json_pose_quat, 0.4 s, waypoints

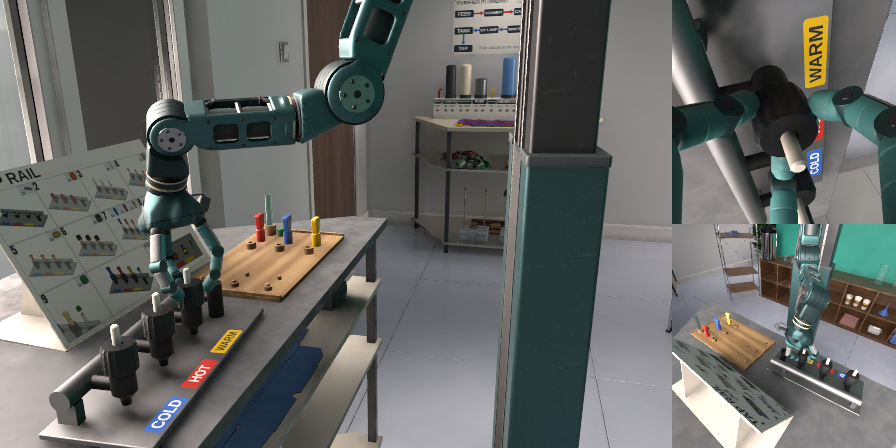R 423 164 97, -23 18 -96, -75 60 29, 37, tips 0 -27 152, 23 13 152, -24 14 152. Base. Camera 43 930 439, 18 -94 -29, -98 -18 -3
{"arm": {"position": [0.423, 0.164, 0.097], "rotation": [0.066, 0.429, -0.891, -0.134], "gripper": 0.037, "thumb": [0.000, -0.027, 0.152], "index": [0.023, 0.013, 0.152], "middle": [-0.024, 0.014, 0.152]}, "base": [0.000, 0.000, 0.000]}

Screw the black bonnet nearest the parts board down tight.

{"arm": {"position": [0.421, 0.163, 0.098], "rotation": [-0.001, 0.000, -0.989, -0.149], "gripper": 0.023, "thumb": [0.000, -0.012, 0.146], "index": [0.002, 0.001, 0.142], "middle": [-0.004, 0.003, 0.142]}, "base": [0.000, 0.000, 0.001]}
